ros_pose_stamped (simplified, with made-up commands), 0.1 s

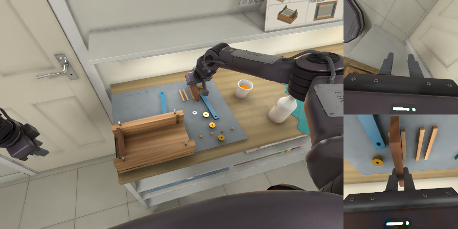R 700 -298 65, 50 -1 -86, 1 100 0, 11. L 469 328 150, 18 0 -98, 85 50 15, 32. Base. Head -16 54. Camera 127 -20 659, 56 -16 -81, -28 -96 0
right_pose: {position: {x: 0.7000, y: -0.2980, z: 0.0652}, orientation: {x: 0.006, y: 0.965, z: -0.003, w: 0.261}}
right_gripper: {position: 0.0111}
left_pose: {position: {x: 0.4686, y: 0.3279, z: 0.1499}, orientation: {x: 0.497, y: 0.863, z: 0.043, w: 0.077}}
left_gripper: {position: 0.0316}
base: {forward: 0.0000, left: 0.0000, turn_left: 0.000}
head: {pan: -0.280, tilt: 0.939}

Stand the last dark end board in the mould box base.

right_pose: {position: {x: 0.7003, y: -0.2975, z: 0.0713}, orientation: {x: 0.006, y: 0.966, z: -0.003, w: 0.260}}
right_gripper: {position: 0.0001}
left_pose: {position: {x: 0.4685, y: 0.3281, z: 0.1499}, orientation: {x: 0.497, y: 0.863, z: 0.043, w: 0.077}}
